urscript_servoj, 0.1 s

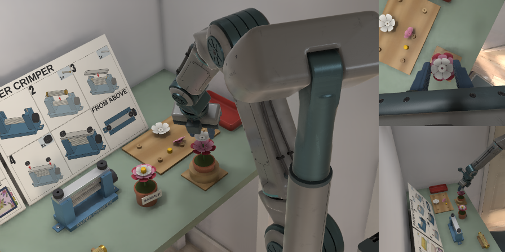R joints -1 24 -9 117 -31 24 -111, 553 -123 147, 26 -31 -91, -76 -65 1, 39. Torso joints 519. Camera -467 574 1158, 66 -42 -62, -57 -82 -4
servoj([-0.0156, 0.4270, -0.1652, 2.0425, -0.5415, 0.4250, -1.9408])
rq_move(164)
set_torso([0.519])

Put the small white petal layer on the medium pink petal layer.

servoj([-0.0221, 0.4423, -0.1732, 2.0501, -0.5539, 0.4056, -1.9220])
rq_move(172)
